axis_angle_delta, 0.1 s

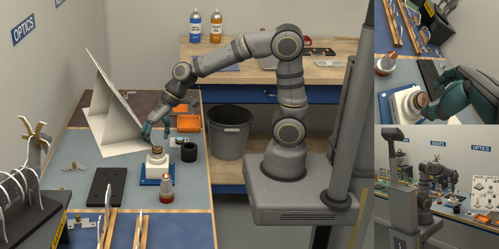R 464 -3 989, 1 0 -100, 86 52 0, 45, tips 13 11 104, 18 68 105, 4 68 105. Base. Camera 398 1151 1648, -2 -88 -47, -100 1 1

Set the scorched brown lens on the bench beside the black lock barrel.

position: 0.0 0.1 -2.4; rotation: 0.97 -0.21 0.08 0.1; gripper: 4.6; thumb: 0.0 -0.1 0.0; index: 0.0 0.0 0.0; middle: 0.0 0.0 0.0
base: 0.0 0.0 0.0
